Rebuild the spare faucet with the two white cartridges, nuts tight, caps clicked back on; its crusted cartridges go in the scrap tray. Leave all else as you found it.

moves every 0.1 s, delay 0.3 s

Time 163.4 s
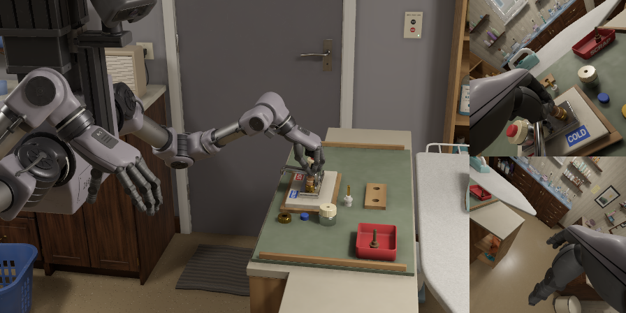C523 R448628502500600500598500478096t515488623i526605624m505606625r484606622l460602603e371627470 L548704688508600499403508523000t515453621i521447625m505442627r488457556l472460551e452696715

hold
L499497500
L499494500
L500489500
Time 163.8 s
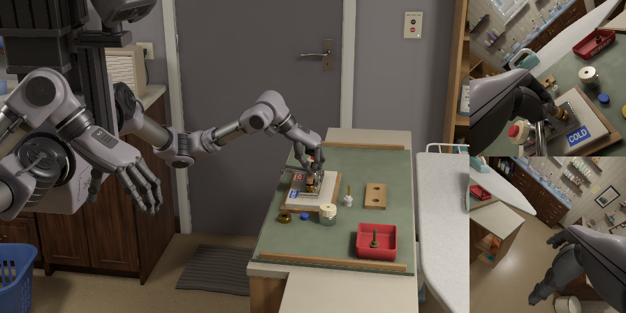C523 R448628502500600500598500478096t515488623i526605624m505606625r484606622l460602603e371627470 L548703688507600499403507523000t515453621i521447625m505442627r488457556l472460551e452696715

L502487498
L508490489
L515497478
L521500466
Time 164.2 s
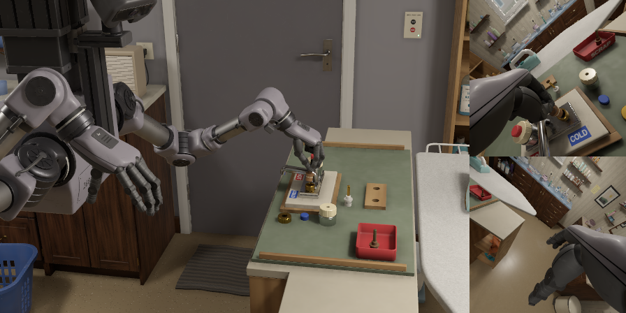C523 R448628502500600500598500478096t515488623i526605624m505606625r484606622l460602603e371627470 L548699688507600499403507523000t515453621i521447625m505442627r488457556l472460551e454694716

L525500460
L528500456
L529500454
L529499455
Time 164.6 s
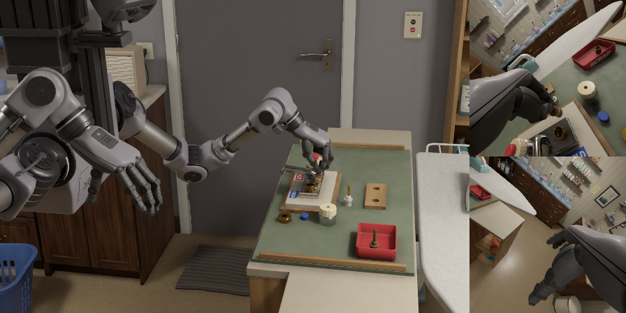C523 R448628502500600500598500478096t515488623i526605624m505606625r484606622l460602603e371627470 L556699676507600499403507523000t515453621i521447625m505442627r488457556l472460551e466702692

L528499455
L528500456
L528500456i498520490m500524486
L529500456
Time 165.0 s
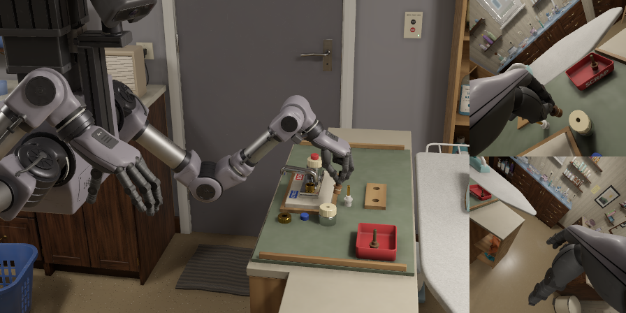C523 R448628502500600500598500478096t515488623i526605624m505606625r484606622l460602603e371627470 L567698656507600499403507523000t515453621i521447625m505442627r488457556l472460551e476700665

L528501457
L526507459
L523513465
L516519475
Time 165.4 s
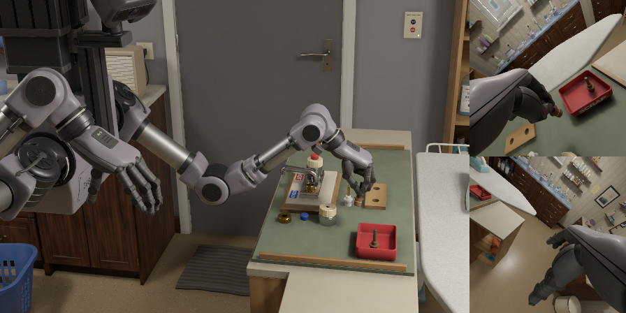C523 R448628502500600500598500478096t515488623i526605624m505606625r484606622l460602603e371627470 L579699637507600499403507523000t515453621i521448625m505442627r488457556l472460551e482692647

L509521487
L503515496
L501507499
hold
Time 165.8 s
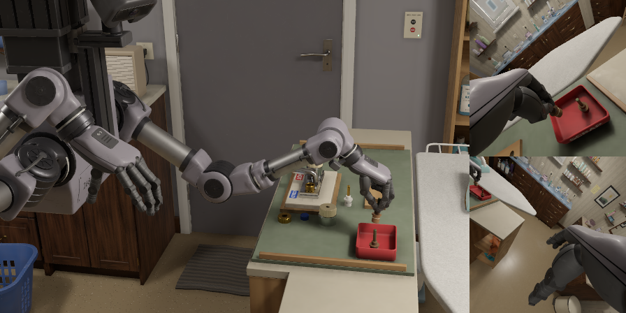C523 R448628502500600500598500478096t515488623i526605624m505606625r484606622l460602603e371627470 L585705626507600499403507523000t515453621i521448625m505442627r488457556l472460551e484687639

hold
hold
L500500500504500496500
L499502499509500493500
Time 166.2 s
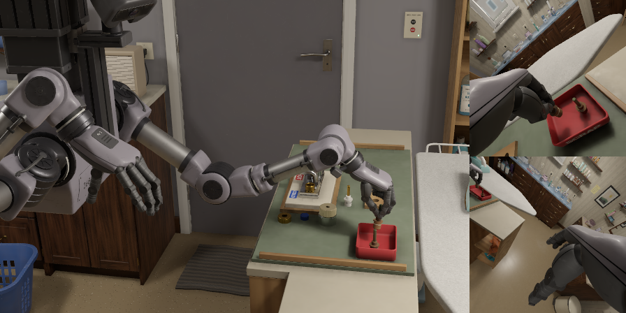C523 R448628502500600500598500478096t515488623i526605624m505606625r484606622l460602603e371627470 L585707626507600499403507523000t515453621i521448625m505442627r488457556l472460551e483688639

L498506497511500491500
L499509497509500492500
L499516499506500495500
L500522500
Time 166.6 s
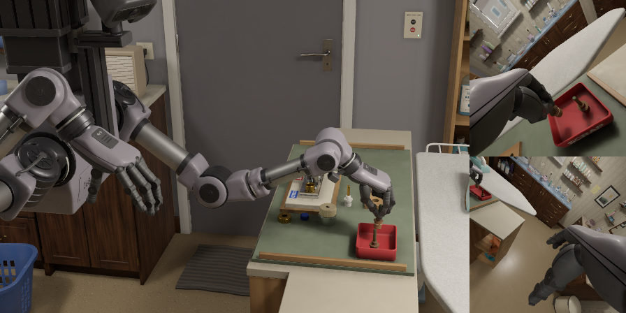C523 R448628502500600500598500478096t515488623i526605624m505606625r484606622l460602603e371627470 L585708626516598508404513524000t515453621i521448625m505442627r488457556l472460551e480691636

L500522500
L500516500
L500508500
hold
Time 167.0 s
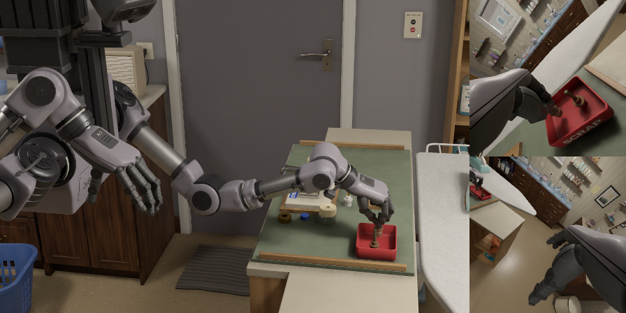C523 R448628502500600500598500478096t515488623i526605624m505606625r484606622l460602603e371627470 L585716625520597513404516525000t515453621i521448625m505442627r488457556l472460551e476695635

hold
Lt505471483m500525485
hold
hold
Lt503484493i499510496m500513494
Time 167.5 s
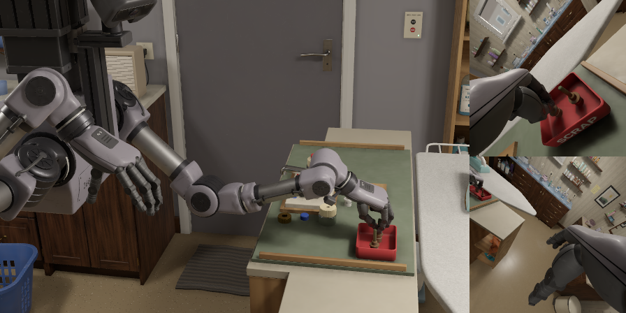C523 R448628502500600500598500478096t515488623i526605624m505606625r484606622l460602603e371627470 L585718625520597513404517525000t515453621i521448625m505442627r488457556l472460551e476695636

Lt500500499i500499500m500500501
Lt500501500m500499500
hold
Li500500499m500500499
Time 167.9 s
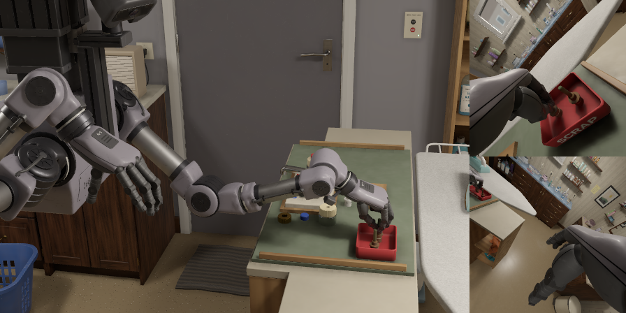C523 R448628502500600500598500478096t515488623i526605624m505606625r484606622l460602603e371627470 L585717625520597513404517525000t515454621i521446625m505441628r488457556l472460551e476695636

L500500500t500500499i500499500m500500499
L500496500t500504500i500496500m500496499
L500491501t500513502i501492500m500494498r500502504l500501504
L500479501t500518503i501489500m500492498r500501505l501502505
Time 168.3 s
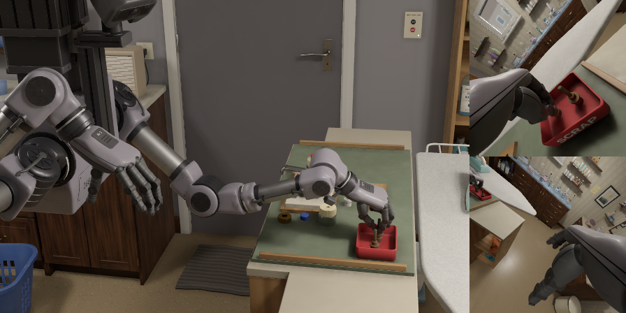C523 R448628502500600500598500478096t515488623i526605624m505606625r484606622l460602603e371627470 L585718625520597513404517525000t515456621i521445625m505439628r488457556l472460551e476695636

L499470505t500517502i501487500m500492499r500501505l501502506
L497469518498500501500t500512501i501489500m500493500r500501505l500501504
L494477535497500502500r500501505l500500503
L491488547496500504500r500501504
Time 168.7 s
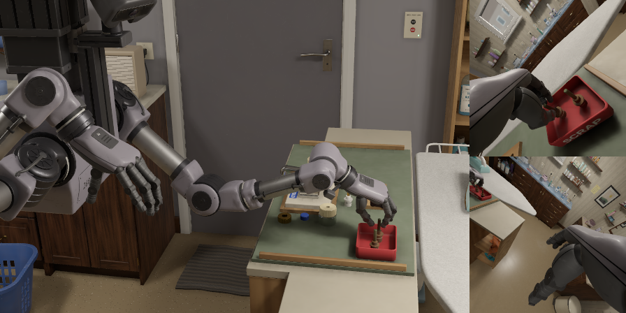C523 R448628502500600500598500478096t515488623i526605624m505606625r484606622l460602603e371627470 L585710626520597513404517524026t515473624i522433625m505431625r488458561l473462556e477693635

L489496551496500504500l500500501
L489499551496500504500
L489500552496500504500
L490500552496500504500
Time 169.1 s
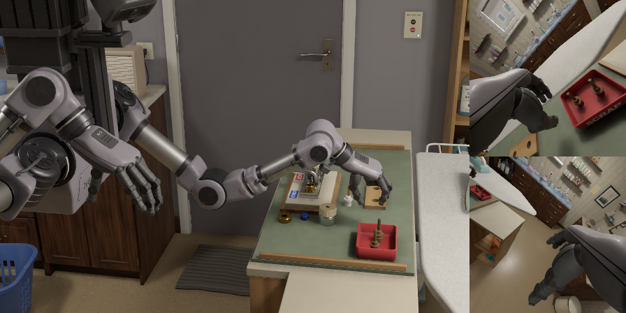C523 R448628502500600500598500478096t515488623i526605624m505606625r484606622l460602603e371627470 L582704643516598508404514524037t515479624i523427625m505427626r489460566l473462559e480695648

L489500553496500504500
L490501549495500504500
L491502544495500503500
L494507532497500502500
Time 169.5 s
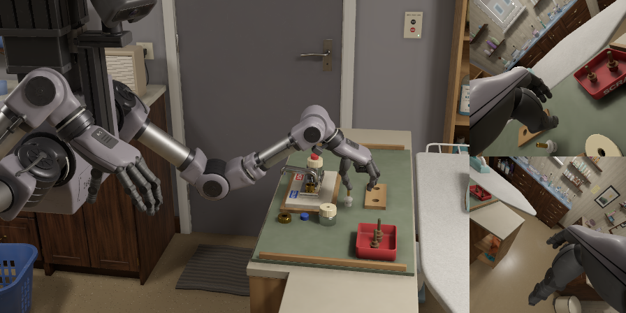C523 R448628502500600500598500478096t515488623i526605624m505606625r484606622l460602603e371627470 L578704665511599503403510523038t514479624i523426625m505427626r489460566l473462559e480697669

L495512521
L498510509
hold
hold
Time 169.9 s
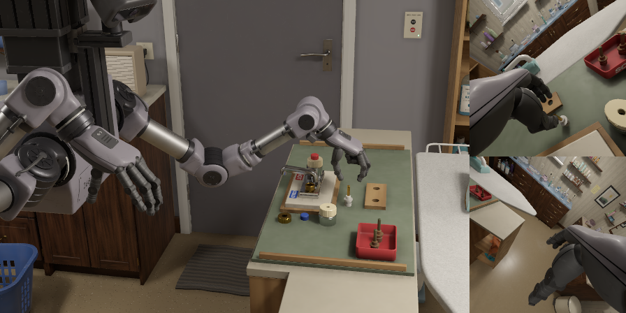C523 R448628502500600500598500478096t515488623i526605624m505606625r484606622l460602603e371627470 L576706679507600498403507523038t514479624i523426625m505427626r489460566l473462559e477696683

hold
hold
L499510501t501497500i500502500m500504499
L498519501t501493500i499506500m500508499
L497526501t500494500i499509500m500505500
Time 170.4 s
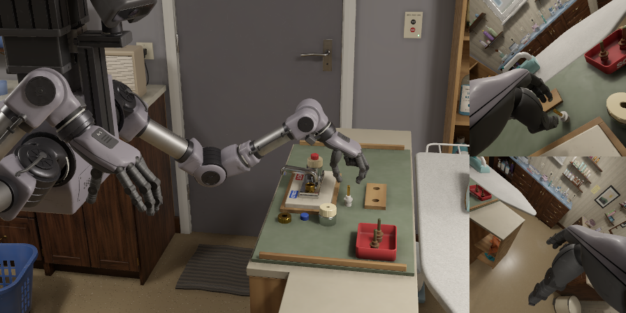C523 R448628502500600500598500478096t515488623i526605624m505606625r484606622l460602603e371627470 L576707680507600499403507523038t514479624i523426625m505427626r489460566l473462559e476696684

L499525500i500504500m500504500
L500521500t500497500i500504500m500504500
L500515500t500497500i500503500m500504500
L500508500t500501500i500499500m500499500
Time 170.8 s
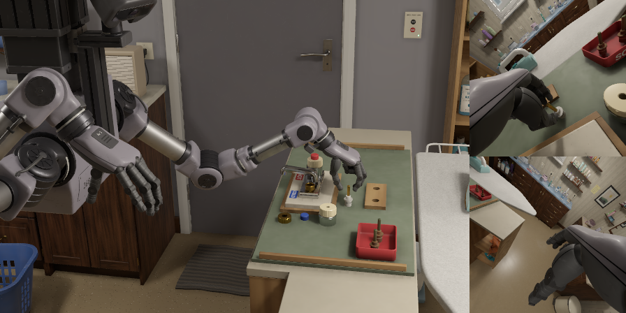C523 R448628502500600500598500478096t515488623i526605624m505606625r484606622l460602603e371627470 L575716680507600499403507523024t515473624i522434625m505433625r489460566l473462559e473699684

Lt500494498i500502499m500503499r500500499
Lt500499500i500501500m500501500r500500501
Lt500498500i500500501m500501500r500500501
Lt501490498i500504499m500504499r500500498l500500499
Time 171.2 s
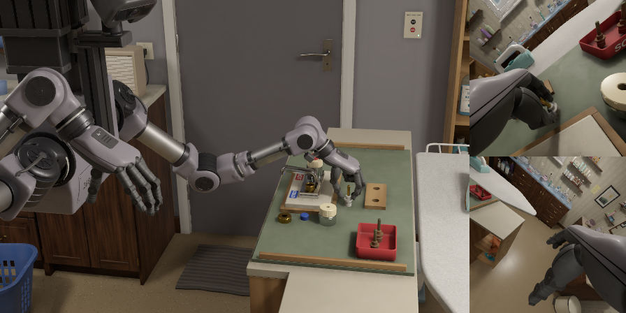C523 R448628502500600500598500478096t515488623i526605624m505606625r484606622l460602603e371627470 L575720680507600499403507523020t515471624i522435625m505436625r489460566l473462559e472700684

L500500500t500501500i500501500m500500501r500500499l500500501
Lt500500501i500503500m500503501l500500501
L500501500t500501502i500502501m500503501r500500501
Lt500498501i500504500m500505500r500500501
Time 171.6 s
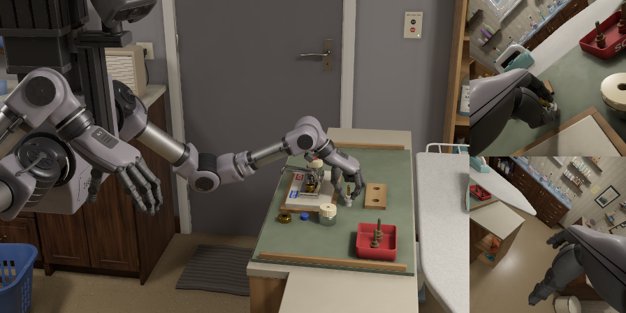C523 R448628502500600500598500478096t515488623i526605624m505606625r484606622l460602603e371627470 L575720680507600499403507523011t515464623i522438625m505439624r489460565l473462559e472700684

Lt500496500i500505500m500505500
Lt500494500i500501500m500505500
Lt500498500i500501500m500501500
Lt501489496i500506498m500504498r500500499l500500499
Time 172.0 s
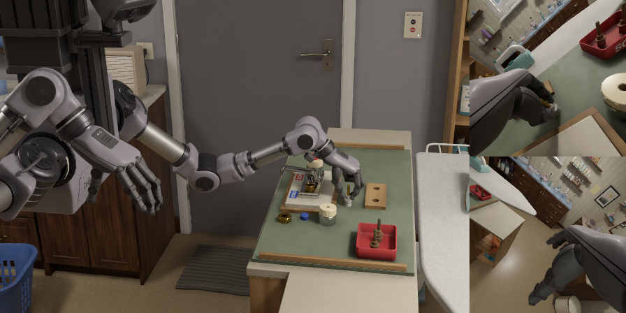C523 R448628502500600500598500478096t515488623i526605624m505606625r484606622l460602603e371627470 L575720680507600499403508523009t515466625i522441626m505443625r489460566l473462560e472700684

Lt502480492i499511496m500508495r500500497l500500497
Lt503475489i499514495m500512494
Lm500511494r500500497l500500497
Li499515494m500512494r500500497l500500498
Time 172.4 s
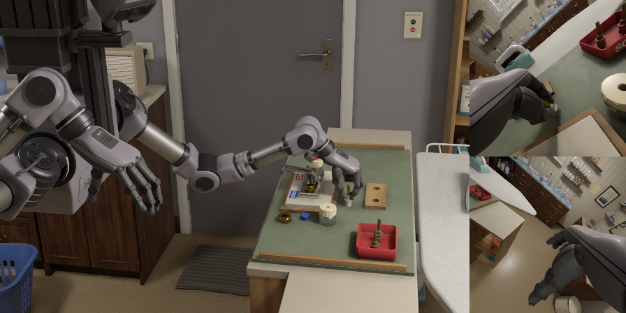C523 R448628502500600500598500478096t515488623i526605624m505606625r484606622l460602603e371627470 L575720680507600499403508523006t515463624i521441625m505444625r489460565l473462559e472700684

Ll500500498
L500500500r500500497l500500498
L499492500
L497482500r500499497l500499498
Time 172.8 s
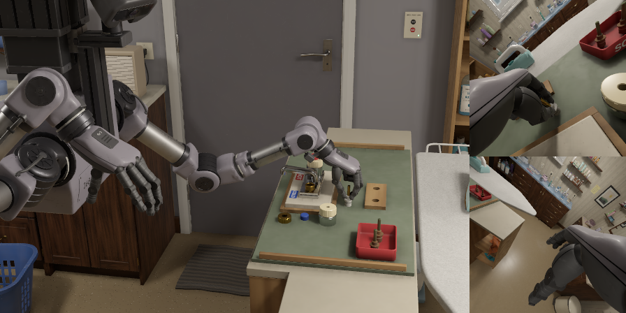C523 R448628502500600500598500478096t515488623i526605624m505606625r484606622l460602603e371627470 L575720680507600499403508523004t515462624i521441625m505445625r489460561l473462555e472700684

L492470502
L485465504
L472470508m500511494r500499498l500499498
L461480511
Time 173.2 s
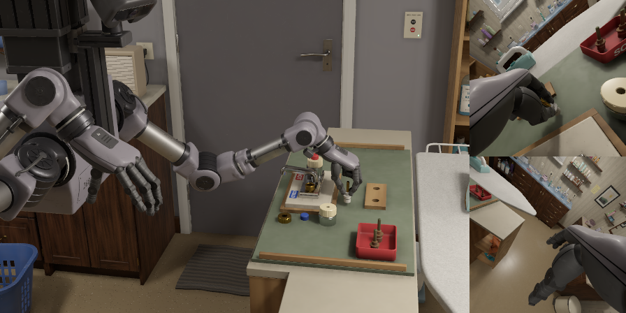C523 R448628502500600500598500478096t515488623i526605624m505606625r484606622l460602603e371627470 L574714680507600499403508523004t515463624i521442625m505445625r488459558l473462553e473699685

L456491513
L459497511
L466500508499500501500
L475501506
